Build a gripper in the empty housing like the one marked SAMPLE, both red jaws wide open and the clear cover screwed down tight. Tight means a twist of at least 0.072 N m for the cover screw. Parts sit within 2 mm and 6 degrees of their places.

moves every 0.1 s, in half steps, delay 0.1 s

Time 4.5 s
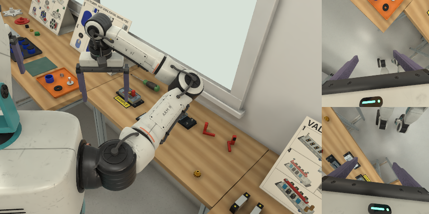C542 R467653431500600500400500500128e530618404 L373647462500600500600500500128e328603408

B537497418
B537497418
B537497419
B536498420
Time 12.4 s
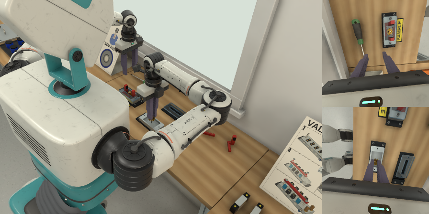C542 R502697457500600499572500569012e547629398 L473690528500600500432500426052e405613497

R503502499
R500502500
hold
hold
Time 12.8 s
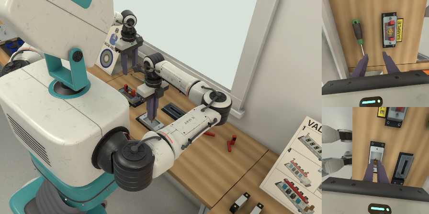C542 R502697457500600500573500569012e547629397 L473690528500600500432500426052e405613497

R500504500500502500500
R500508500
R500512500
R500510500
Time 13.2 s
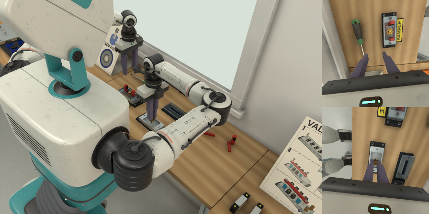C542 R502699457500600500573500568012e547630397 L473690528500600500432500426052e405613497

hold
R500502500
hold
hold
R500506500
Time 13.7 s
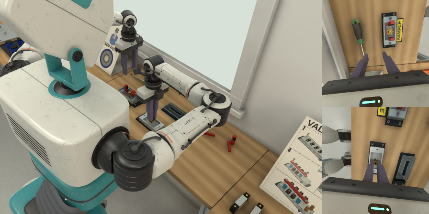C542 R502700457500600500573500568012e547630397 L473690528500600500432500426052e405613497

R500512500
R500516500
R500516500
R500510500
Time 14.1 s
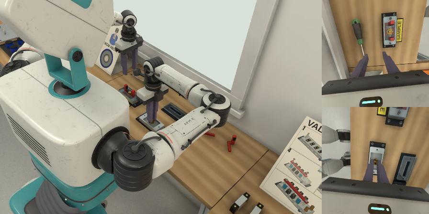C542 R502703457500600500573500568012e547632397 L473690528500600500432500426052e405613497

hold
hold
R500502500500500500514
hold
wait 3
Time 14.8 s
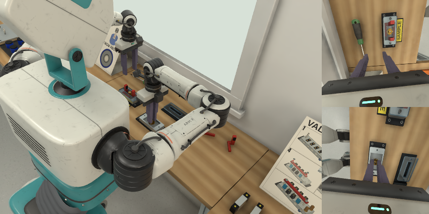C542 R502703457500600500573500568026e547632397 L473690528500600500432500426052e405613497

hold
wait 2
R500466500
R507436499500508500510
R538444498500548500500
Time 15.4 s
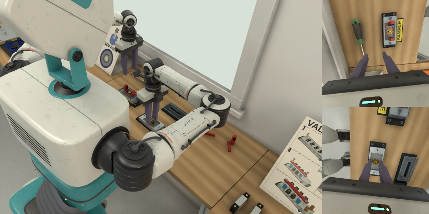C542 R502699457500600500574500568026e548628397 L473690528500600500432500426052e405613497

R570470493500592500500
R589486492500612500500
R589492492500616500500
R589496492500616500500
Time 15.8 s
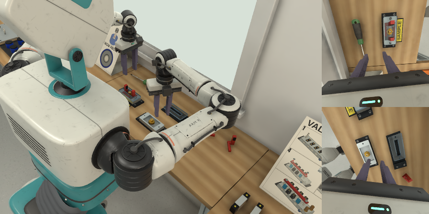C542 R517692456500600500600500507036e555627389 L473690528500600500432500426052e405613497

R589498492500616500500
R589500492498616499500
R589502492498616499500
R589504492499614497500
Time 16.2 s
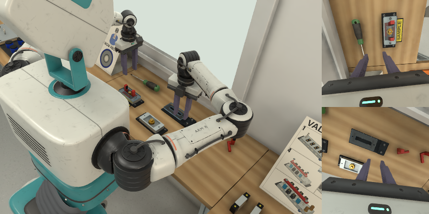C542 R537692454499600500569500428036e560627381 L473690528500600500432500426052e405613497

R589506492501614498500e516496475
R589512492501616498500
R582516492500608500500
R550512496500566500500
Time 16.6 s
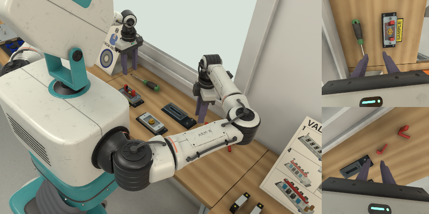C542 R556694452500600500489500401036e562627376 L473690528500600500432500426052e405613497

R519502499499524497500
hold
hold
R497518501500498500500
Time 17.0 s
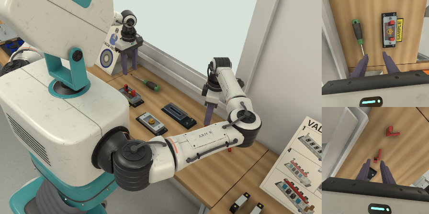C542 R560695451500600500470500405036e562627376 L473690528500600500432500426052e405613497

R497534501
R498542499500496500500
R498538499
R498526499
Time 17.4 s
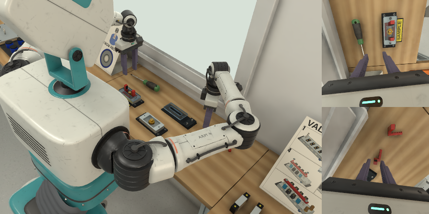C542 R560702451500600500472500404036e562631377 L473690528500600500432500426052e405613497

R500512500
R501504503
hold
R500500500
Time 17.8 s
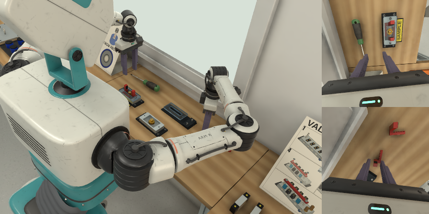C542 R560704452500600500472500404036e562632377 L473690528500600500432500426052e405613497

R498500499500500500464
hold
hold
hold
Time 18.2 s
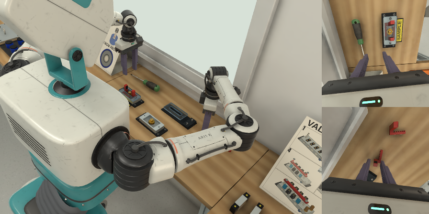C542 R559704452500600500472500404036e562632377 L473690528500600500432500426052e405613497

hold
hold
hold
hold
R500474500
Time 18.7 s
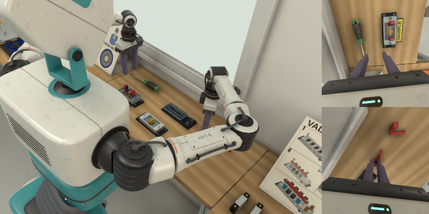C542 R559704452500600500472500404013e562632377 L473690528500600500432500426052e405613497

R500450500
R502440501
R496446500500492500500
R469460499500454500500
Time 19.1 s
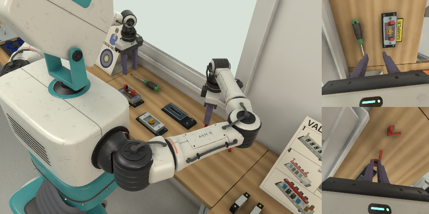C542 R559693452500600500474500403013e562627376 L473690528500600500432500426052e405613497

R439476499500416500500
R425488500500398500500
R424494501499394502500
R425498500499392502500
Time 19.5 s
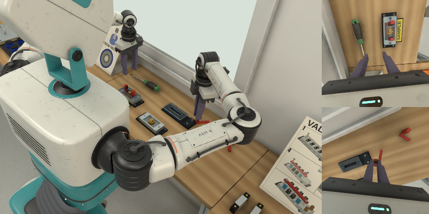C542 R545689452501600500543500410013e561625378 L473690528500600500432500426052e405613497

R425500500499392502500
R425502500500394500500
R424502501500394500500
R427504501499392502500
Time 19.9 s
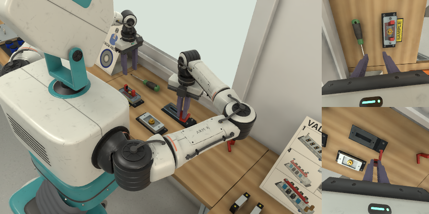C542 R528690452501600500595499469013e559626383 L473690528500600500432500426052e405613497

R427506501499392502500e482498529 Le500502500
R425510500499394502500
R428514499500398500500
R443528500500418500500
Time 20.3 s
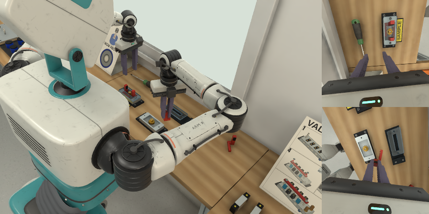C542 R512692452501600500588500547013e554626390 L473690528500600500432500426052e405613497

R461536501499442502500
R479524500501470503500
R494508499502490501500
hold
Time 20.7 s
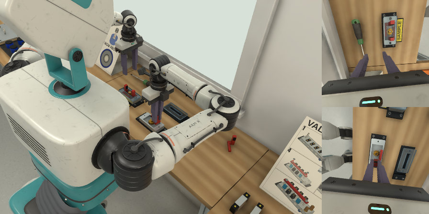C542 R507697452500600500572500569013e552629392 L473690528500600500432500426052e405613497

hold
R499504502
R499508502
R498508499
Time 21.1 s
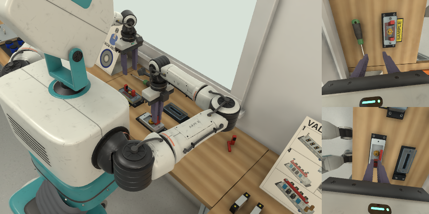C542 R507698452500600500572500569013e552629392 L473690528500600500432500426052e405613497

R500506500
R504504500
hold
R503504499
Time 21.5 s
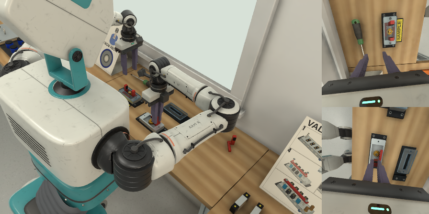C542 R507699452500600500572500569013e552630392 L473690528500600500432500426052e405613497

hold
hold
R500502500
hold
hold
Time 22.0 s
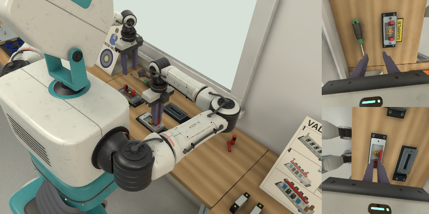C542 R507699452500600500572500569013e552630392 L473690528500600500432500426052e405613497

hold
R500506500
R500512500
R500510500
hold
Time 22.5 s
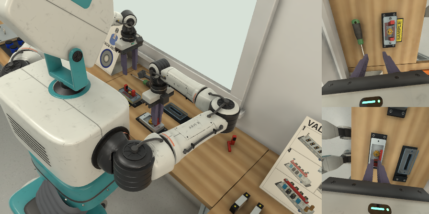C542 R507701452500600500572500569013e552631392 L473690528500600500432500426052e405613497

hold
R500500500500500500515
hold
hold
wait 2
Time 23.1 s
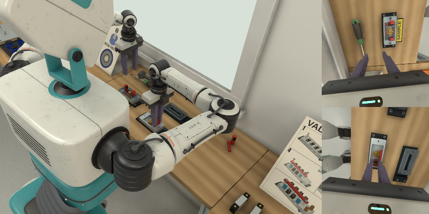C542 R507701452500600500572500569028e552631392 L473690528500600500432500426052e405613497

hold
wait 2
R500462500
R505430498498498499508
R536442492498490495500
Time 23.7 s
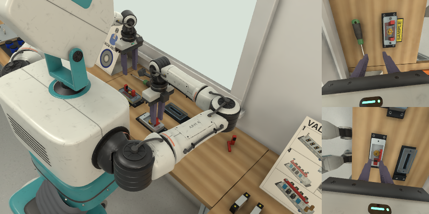C542 R507693452500600500572500569028e553627392 L473690528500600500432500426052e405613497

R571472487498482492500
R598488479497476489500
R612494475498470487500
R617496473496468486500
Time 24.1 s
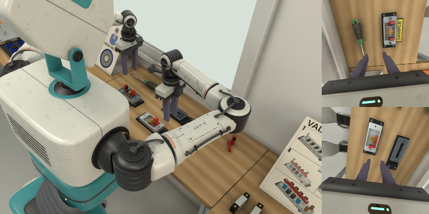C542 R527689447508600499558496581036e559624383 L473690528500600500432500426052e405613497

R621498475494470485500
R621500475494470485500
R619502474493468487500
R619504474493468487500
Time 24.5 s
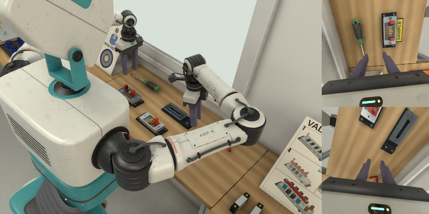C542 R553689442518598498537495593036e564623371 L473690528500600500432500426052e405613497

R616506475492470486500
R611510477492472486500
R601512478492474486500
R580522483494478490500
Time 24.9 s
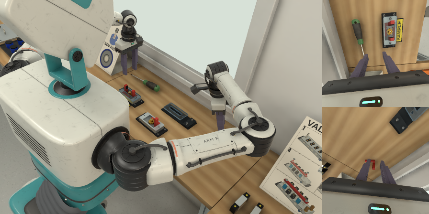C542 R577691436527596497516498599036e567623363 L473690528500600500432500426052e405613497

R556528490495486493500
R531520494497492496500
R508506498499498497500
R500500500501500498500
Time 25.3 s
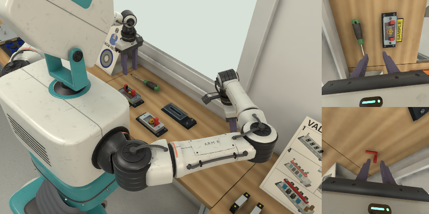C542 R585695434530595497509500600036e567624362 L473690528500600500432500426052e405613497

hold
R500502500
R503516499501498503500
R507530499502498505500
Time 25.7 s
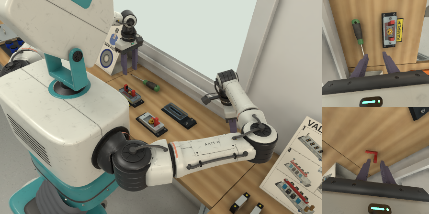C542 R585696435530595498508500600036e568625361 L473690528500600500432500426052e405613497

R510538499501498507500
R510536499501496507500
R507524499
R503512499
